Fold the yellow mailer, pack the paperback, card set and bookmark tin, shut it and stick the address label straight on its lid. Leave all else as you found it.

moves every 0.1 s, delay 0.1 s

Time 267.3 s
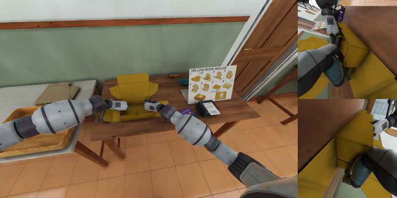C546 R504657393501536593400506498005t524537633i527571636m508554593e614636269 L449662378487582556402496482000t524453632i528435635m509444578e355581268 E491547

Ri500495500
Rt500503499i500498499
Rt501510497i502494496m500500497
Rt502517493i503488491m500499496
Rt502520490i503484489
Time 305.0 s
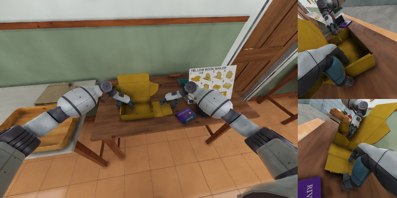C546 R539664386483599503402483512029t524524634i525591635m508555593e631611289 L455664377496600499401496487060t521482653i530403654m506401654e375596283 E491547

R490485498501496513500t502502499i500498500
R490486498501495516500t501502500e497509493 Lt501499500
R491488498500496518500t501505500i501494498m500500497e494511493 Lm499500500
R491490498500496519500t501512498i502488496m500499496
R491492498500495520500t501515497i502487495
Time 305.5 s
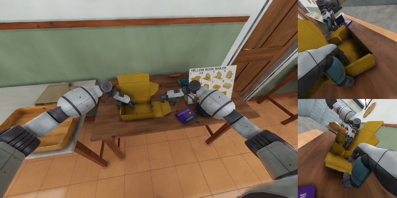C546 R536655385460592503408460505024t524526633i526587634m508555591e629615286 L455664377496600499401496487060t522482653i530402654m506401654e375596283 E491547

R490493498500495520500t502514497i502490496m501500496 Lt499500500
R491495498500496519500t501506500i500498500m501500496 Li500485501
R491496499500497516500t501507499i501495501m500500496
R491499500500497511500m500500496
R493504501500498502500t501508497i501493498m500500496 Li499485500
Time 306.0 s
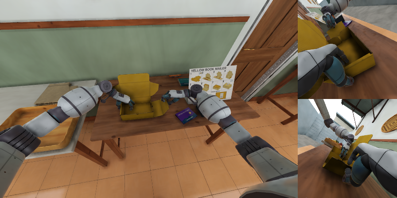C546 R531650383435576500424435499003t525541631i528574631m509554585e621624283 L455664378496600499401496487060t521482653i530402655m505401654e375596283 E491547

R496509501500499493500t500504499i500497499m500500496
R498513501500500487500t500508498i500493498m500501497
R499515501499500484500t500507499i500495500m500501497
R500515502499500482500t501509498i501493499m500501499e512483510
R500512502500500482500t501509497i501493498e512482511
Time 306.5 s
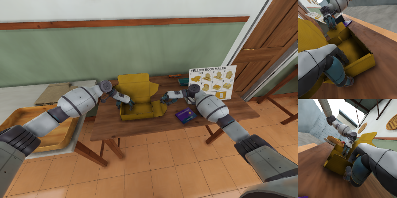C546 R530655383447585499415447498000t525546630i528568631m509555579e624619287 L455664378496600499401496487060t521482653i530402655m505401654e375597283 E491547

R501509502500500486500t502513496i502490497m500500501
R500504502500500490500t502514494i502489496
Rt502515493i502488495
Rt501516492i501487493
Rt502517491i502486493
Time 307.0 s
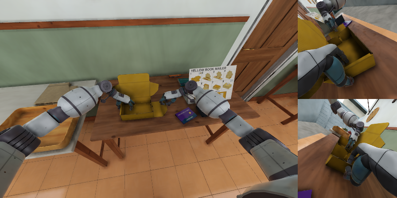C546 R532658383464593499407464498000t525547632i529566632m509555580e627614290 L455664378496600499401496487060t521482653i530402655m505401654e375596283 E491547

Rt502518491i502486492 Li499484499
hold
Rt503519490i503484491m500500499
hold
R498500502500500497500t503520489i503483490 Lm501500500
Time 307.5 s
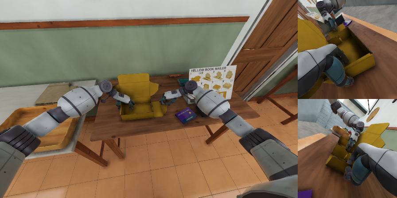C546 R532657383464593499407464498000t524547632i528566633m509555580e627614290 L455664377496600499401496487061t521482653i529400654m505402654e375597283 E491547

R496494501500500492500 Li500487500
R492487501500500488500 Lm501500501
R489484501500500486500 Li500487501
R487485500500500486500 Li499488501m500500501
R485485500500500487500
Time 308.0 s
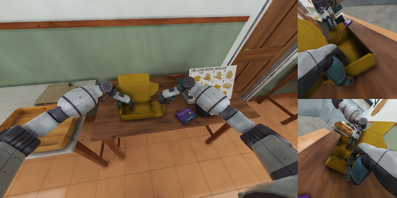C546 R529652383480598500402480498000t525548633i529566634m509555579e627608296 L455664378496600499401496487062t521482653i530398654m506402655e375596283 E491547

R483485499500500488500 Lt501500500i499491500
R481485499500500489500 Lt501499500i500493500m499501500
R479486499500500490500 Lt501495500i500501500m499502500
R478487499499499490500 Lt501491499i500504500m500503499
R475490498499499490500 Li500504500
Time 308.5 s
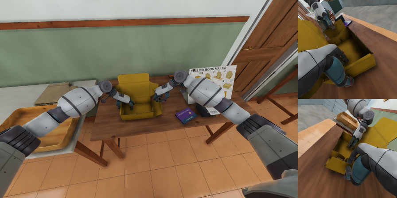C546 R521644382500600501400500499000t525548633i529566634m509555579e622603305 L455664378496600499401496487061t521483653i530398654m506404655e375597283 E491547

R472491498500499490500 Lt500492499
R470494498500500491500 Lt500494500i500502500m500499500
R469497498499500491500t504520488i503483488 Lt500495500i500501500
R472500498499499492500 Lt500496500
R476503499499499494500 Lt501497500i500500501
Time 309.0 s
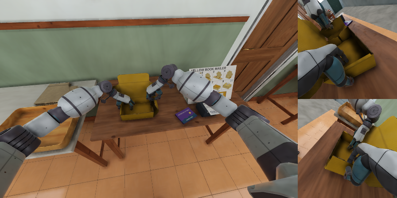C546 R509639380518598501402518499000t524547632i528566635m509555579e610601316 L455664378496600499401496486061t521483653i530398654m506404654e375597283 E491547

R487504500t502511495i502491494
R500504502499499502500t500501500i501500500e502499500 Lt501496500
R517504504499499507500t501500500 Li500501500
R531504506499499512500t500499500i501500500 Lt500495499i500502500
R541506507499500515500t500499500i500500499
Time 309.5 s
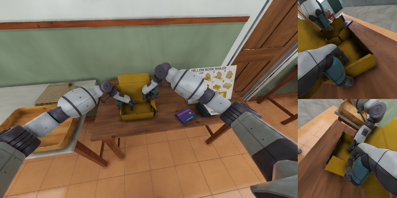C546 R509639380517598501402517498000t524546632i529568635m509555579e613600314 L456664377497600499401496486061t521482653i530398654m506404654e375597283 E491547

R544509507499500516500t500499500i500501500 Lt500495500
R541508506499500515500t500495500i499505500m500500501
R534503505499500514500t500489501i498510500m500499506
R526494505499500512500t500489501i498512500m500500507
R521487504500500510500t500493500m500500507
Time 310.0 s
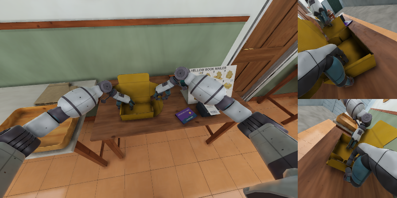C546 R526640382492600500400492498005t524539633i527574635m509555583e628603300 L456664377496600499401496486061t521483653i530398654m506404654e375597283 E491547

R516481505500504510500t500498500m500500507
R513479506501513512500t500501500m500499506
R513482506501520514500i499500500m500499505
R517489505502522515500e529502461
R521500503503519514500m500500501
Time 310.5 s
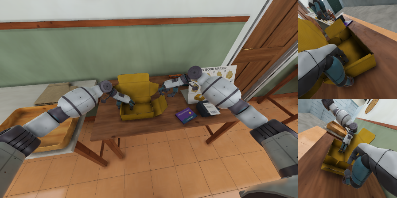C546 R533630384472596505406472516012t524535633i526581635m509554592e638603288 L456664377496600499401496486061t521483653i530398654m506404654e375597283 E491547

R525513501503514512500
R525521499503510509500
R522522499502508506500
R515516500501506504500
R507509501
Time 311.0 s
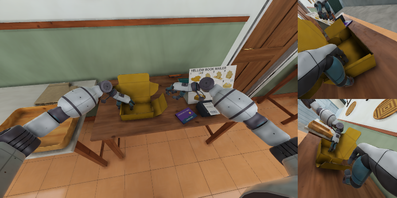C546 R544636385459590517417456534011t524535633i526581635m509554593e646606273 L455664378496600499401496486061t521483653i530398654m506404654e375597283 E491547

R501504501
hold
hold
Ri500500501
Rt501497505i499505507m499500505
Rt501484515i499520517m499504524
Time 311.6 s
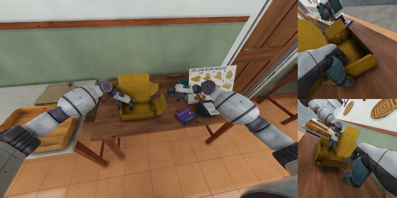C546 R545638385458589517418455535011t524535633i526581636m509554593e646606272 L456664378496600499401496486061t521483653i530398654m506404654e375597283 E491547

Rt500467520i500538519m497529551
Rt501459514i503538511m497567554
Rt499467504i506528500m498564536
Rt497482498m500544511
Rt497492498i502505499m501521501
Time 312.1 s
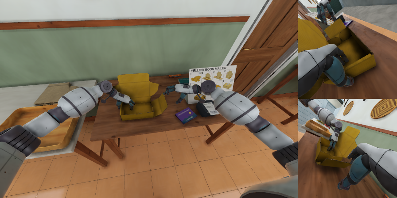C546 R545638385458589517418455535110t525491653i529627654m505616655e646606272 L456664378496600499401496486061t521483653i530398654m506404654e375597283 E491547

hold
hold
hold
R517499494500500499500t500505502i500498501m500498500
R531499488t500507502i500494501m500494500
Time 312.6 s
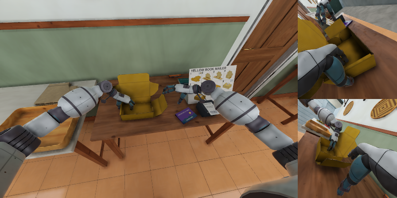C546 R545637384458589517418455535119t522486652i530629654m506629655e647606271 L456664378496600499401496486061t521483653i530398654m506404654e375597283 E491547

R525512490t500509502i500491501m500491500
R506531497500499501500t500506500i500494500m500489499
R492540503500498502500t500507500i500496500m500496500e486521499
R487535504500498502500t500508500i500496500m500496500
R484521503501498503500i500495500m500495500
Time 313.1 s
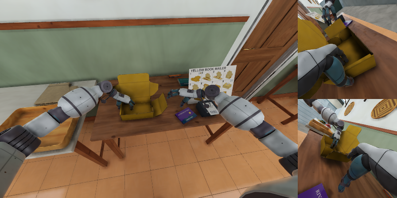C546 R552647381457588517418453533101t522498655i529620655m506619655e646610266 L456664377496600499401496486061t521483653i530398654m506404654e375597283 E491547

R481509502502497504500t499504499i500495500m500495500
R476498502502496505500t500501499i500496500m500495500
R472493503502494506500t500502500i500496500m500495500
R470491503502493507500t500502500i501496500m500495500
R470491504502492507500t500504500i501496500m500495500
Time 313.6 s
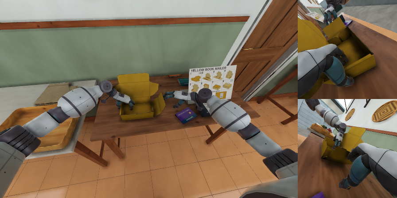C546 R540649382448584517420445525088t522503654i529612655m506611655e637618269 L456664377496600499401496486061t521483653i530398654m506404654e375597283 E491547

R471493504501491506500i500496500m500495500
R471495504501490506500t500504500i500496500m500495500
R470497505501489507500t500503500i500496500m500495500e472511522
R468499506501487508500t500505500i500496500m500495500e468511526
R468501507500485508500t500507500i500495500m500495500e464509529
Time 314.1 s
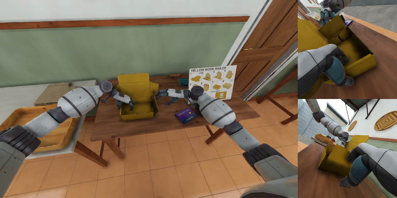C546 R524645383436576509424436510075t522508654i530605655m506604655e623625279 L456664378496600499401496486061t521483653i530398654m506404654e375597283 E491547

R469504507500485508500t500510500i500495500m500495500e462508530
R473505506500487507500t500509500i500495500m500495500
R476507504499489505500t500503500i500495500m500495500
R479507503499492501500t500503500i500495500m500495500
R481508503500495498500t500503500i500495500m500495500
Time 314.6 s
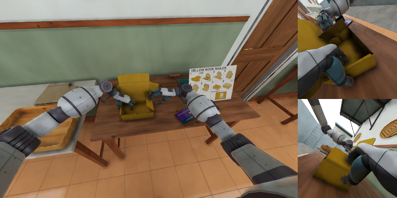C546 R510645384427568493432427493057t522518654i530596655m506596655e607627292 L456664377496600499401496486061t521483653i530398654m506404654e375597283 E491547

R485510501500497494500i500495500m499496500
R489510500501499491500t500504500i500495500m499496500
R492511500501500488500t500505500i500495500m500501500
R495513501502500486500t500505500i500496500m500501500
R497514502502500484500t500506499i500497499m500498500
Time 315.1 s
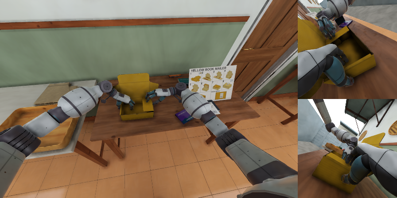C546 R504650384437577492424436490047t522523654i529589655m506591654e606624296 L456664378496600499401496486061t521483653i530398654m506404654e375597283 E491547

R498515502502500483500i500497499
R498513501502500484500t500504499i500496499m500496500e509485511
R498509501502500485500i500496500m500497500
R498507501501501486500t500502500i500496500
R497507501501500486500t500502500i500496500m500498500
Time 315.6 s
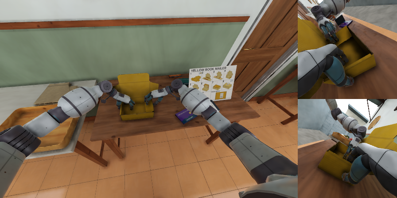C546 R505656384460592495409460488037t522529653i530586654m506587654e610618301 L456664377496600499401496486061t521483653i530398654m506404654e375597283 E491547

R497508501501500487500t500503500i500496500m500498500
R497507502502500488500t500505500i500496500m500497500
R498508501502500489500t500506499i500496499
R498507501501500489500t500507499i500495499m500497499
R498511501501500491500t500505499
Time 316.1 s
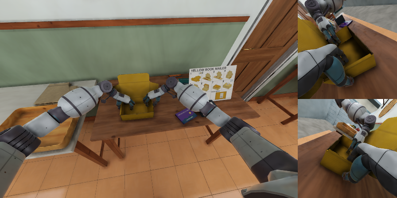C546 R504659384480598498403480487029t522533652i530582654m506584654e609613306 L456664378496600499401496486061t521483653i530398654m506404654e375597283 E491547

R497513501501500492500i500496500m500498500
R499514501t500506499i500495499m500497500
R500511501t501508499i500493499
R502508501t501510498
R503506502499500502500t501511497i500492498m500496499
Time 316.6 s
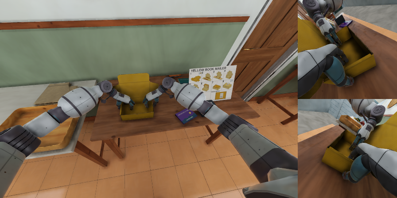C546 R504663384489599499401489487025t522535652i530579654m506581654e608613307 L456664378496600499401496486061t521483653i530398654m506404654e375597283 E491547

Rt501512497i500491498m500496499
Ri500490498m500495499
Rt501511498i500490498
Rt501512497i500490497m500495499
Rt501509498i500493498m500497499
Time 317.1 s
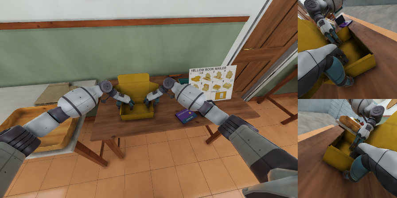C546 R505663384488599499402488487018t522539652i530577654m506578653e608613307 L456664378496600499401496486061t521483653i530398654m506404654e375597283 E491547

Rt500506499i500495499m500498500
R500503501500500501500t500507499i499494499
R501503501500500503500t501515496i499489496m501495498
R503502501499500507500t501517495i499487496
R504501502498500510500t502519494i500485495m501492497
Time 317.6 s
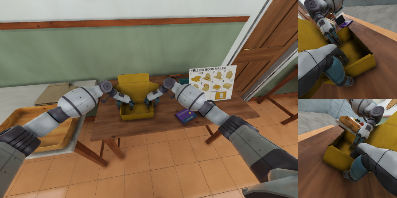C546 R505663384486599499402486487016t522540652i529576654m506577654e609614306 L456664378496600499401496486061t521483653i530398654m506404654e375597283 E491547

R505500502498500512500t502519494i500485495
R505499502498500513500i500484494m500492497
R506499502499500513500t502519494i499483494m500492497
R506498502499500510500i499482494m500491497
R505498502t503519494i500481493m500490496
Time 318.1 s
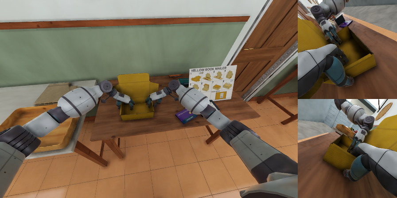C546 R507663384467594496407466488011t522544651i529576654m506577654e610619300 L456664377496600499401496486061t521482653i530398654m506404654e375597283 E491547

R502498502500500496500
R500499502501500490500t503519493i500480492m500490495
R500498502501500491500t503521492i499479491m501488495e504488509 Lt501496500
Li500502501
Rt503522492i499480492 Lt500497500
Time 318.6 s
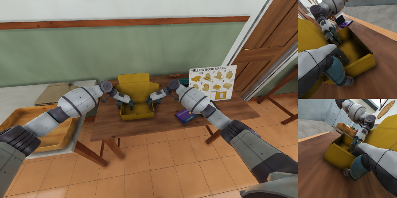C546 R508663384474597497404474487004t522547651i530571653m506572653e611616302 L456664377497600499401496486060t521482654i530397654m506404654e375597283 E491547

Rt503523491i499480492m500490496
hold
R499498500506500498500t502520493i498482493m500491496
R497500498516500494500t502515494i498485494m500493496
R497502495526501494500t501513496i498488495m500494497
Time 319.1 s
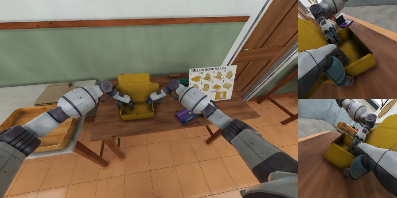C546 R508663384476597502404477486003t522547651i530571654m506572653e613615301 L456664377497600499401497486061t521482654i530397654m506404654e375597283 E491547

R497504494532502497500t501511496i499489496m500495497
R498506494534501500500t501510497i499491497m500496499
R499508495534500503500t501510497i500492497m500497499
R500510497530500504500t500509497i500493497
R500512498525500503500i500494498m500498499
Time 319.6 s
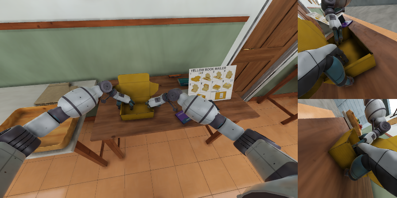C546 R507663384479582553403488479005t523544652i529569653m506570653e625620284 L456664378497600499401496486061t521482654i530398654m506404654e375597283 E491547

R500514500520500502500
R500516500516500501500t500510497i500496499 L499512500
R501518500513499501500m501500500
R501519499512498501500
R501519499512497502500
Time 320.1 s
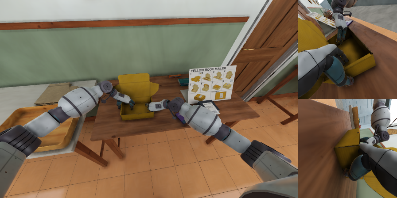C546 R507663384479569569403491479005t525544652i530569653m506570653e626623279 L456664378497600499401497486060t521482654i529397654m506404654e375597284 E491547

hold
hold
R500519499t498510497i500494498m499498499
hold
hold
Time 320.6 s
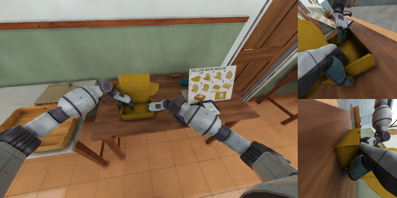C546 R507663385480568570402493479005t525545652i530570653m506571653e626624278 L456664378497600499401497486060t520481654i529397654m506404654e376597284 E491547

R500513500505497503500t499507498i500495499
R500508500499497503500t500502500i500499500m501500500
R499503502494497502500t501499500i501500500
R499500503488497500500i500501500m500501500 L499511500
R499497504483498499500t501499500i500501500m500501500 L498508499t501499499i500501500m500498500
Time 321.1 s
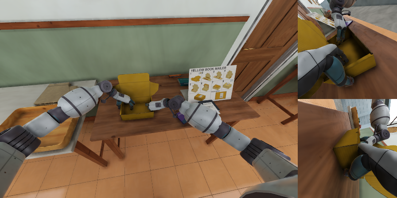C546 R507663384479577561403489479008t524543652i530571654m506571653e626620283 L456664378497600499401497486061t521482654i530398654m506404654e375597283 E491547

R499495504481499498500t500499500i500501500m500502500 L498504498500501504500t500502499i500499500m500495500
R499489505481499498500t500497500i500504500m500504500 L497495498t500505499m500493500
R500482504482500498500t499491500i500510500m500509501 L496483499t500505500
R500467503484500498500t498488500i500514500m500512501 L496463500
R500454501485501498500t498497501i500503501m500502501 L498450498e489477504
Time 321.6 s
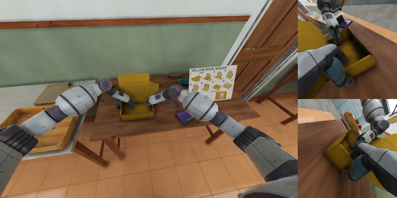C546 R507655383481592534403487482025t524535652i530580654m506580654e622614294 L454657376494600499401494487069t521487653i530397654m506397654e373593282 E491547

R506447498486504498500t498498500i500502500m500502500 L498445495499497499500t500504500i500497500m500496500e486476501
R516452494486509499500t498497500i500502500m500503500 L498450492498492498500t500507500i500493500m500493500e484480494
R532468486488518499500t499492500i500508500m500509500 L497464487497483495500t500510500i500490500m500490500e480490483
R546483480490525499500t499489500i500511500m500511500 L497479483496475493500t500511500i500489500m500489500e476496472
R553494474492529499500t500488500i500511500m500511500 L496490479495470491500t501511500i500489500m500489500
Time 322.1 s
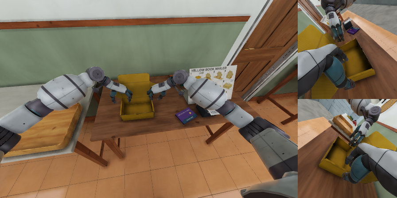C546 R519636378489598516401487507041t521527653i530588654m506589654e631604294 L453635372499600495406498466089t521497653i530387655m506387654e364585277 E491547

R554492475493530499500t500488500i500511500m500511500 L497490479495469491500t501511500i500489500m500489500
R553493475493530499500t500488500i500511500m500511500 L496492478495469491500t500511499i500491500m500489500
R552494477493530499500t500488500i500512500m500511500 L496493478495469491500t500510499m500489500
R549494478493528499500t500488500i500512500m500511500 L496492477495469491500i500494499
R546495479494526499500t500488500i500511500m500511500 L497492477495469491500
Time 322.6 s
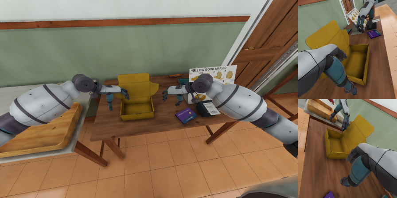C546 R546632366496600509418492557076t521509653i530606655m506606654e655591273 L452630361518598492437505422119t521513652i530373654m506371654e352584259 E491547

R541495481494523499500t500488500i500511500m500511500 L497491477496469491500
R537496484495520499500t500488500i500511500m500511500 L497492477496469491500
R531496487495517499500t500489500i500510500m500512500 L496491477496470491500
R525497489496514499500t500490499i500507501m500512500 L497492477495470491500e491499474
R515499494498509499500t500492499i500509499m500510500 L497492477495469491500
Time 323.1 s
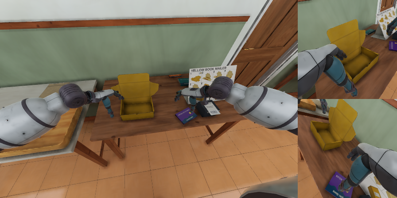C546 R564629359499600501442498582112t521491653i530624655m506624655e666575261 L451624350536593500487504401119t521514652i530370653m506370654e346584243 E491547

L498492479495471492500
L499496486497481495500
hold
R500501500
hold
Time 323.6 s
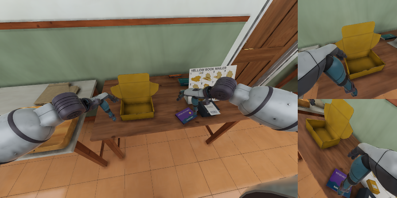C546 R565629358499600501445499583119t521486652i530629654m506630655e667573260 L451622344542591507515500401119t521514652i530370653m506370654e345585237 E491547

hold
L500500500
hold
R501500499 L500500499
hold
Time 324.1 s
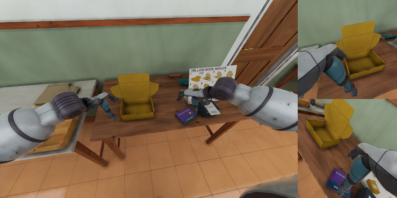C546 R565629357500600501445499583119t521486652i530629654m506630655e667573260 L451622344542591506515500401119t521514652i530370653m506370654e345585238 E491547

hold
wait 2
Li499500500m500508501
Li496500500m500540493
Li493500499m501568467
Li493500499m502563445
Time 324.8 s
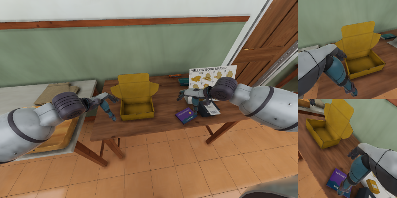C546 R565629357500600501445499583119t521486652i530629654m506630655e667572260 L451622344542591506515500401111t521514652i528370653m506395652e345585238 E491547

Li497500500m500535452
Li497499499m500511471
Li498500500m501503491
Lm501501494
Li499500500
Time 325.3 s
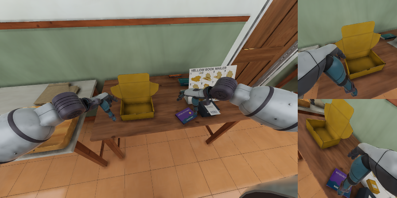C546 R565629357500600501445499583119t521486652i530629654m506630655e667572260 L451622344542591506515500401085t521514652i522370653m508446596e345585238 E491547

hold
B500499500
B501497500
R500500500 L500500500 B501493500
R500500500499500500500 B502490500
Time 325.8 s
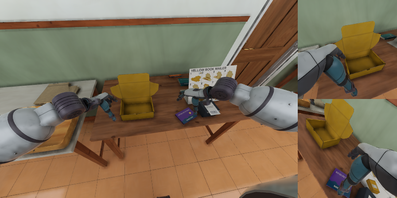C546 R565629357500600501445499583119t521486652i530629654m506630655e668572260 L451622344542591506515500401085t521514652i521371653m509446593e345585238 E491547

R501501500 B503487500
B504484499
B504480499
B504477500
B505475500
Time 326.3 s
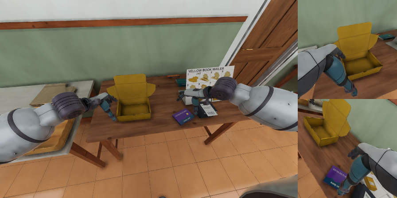C546 R565629357500600500445500583119t521486652i530629654m506630655e669573261 L451622344542591506515500401085t521514652i521371653m509446593e346585238 E491547

B506473500
B506470499
B506467499
B507465499
B508464500
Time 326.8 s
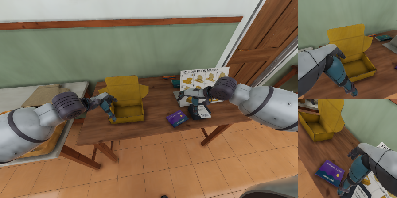C546 R565629357500600500445500583119t521486652i530629654m506630655e669573261 L451622344542591506515500401085t521514652i521371653m509446593e347585238 E491547

B508462500
B508461499
B508460499
B508459499
B508458499
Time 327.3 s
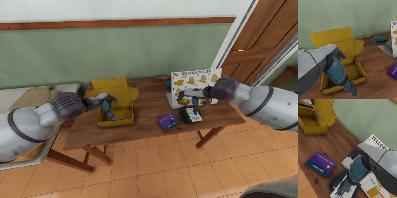C546 R565629357500600500445500583119t521486652i530629654m506630655e669573261 L451622344542591506515500401085t521514652i521371653m509446593e347585238 E491547

B509457499
B509457499
R500500501 B509457500
B509458500
B509458500
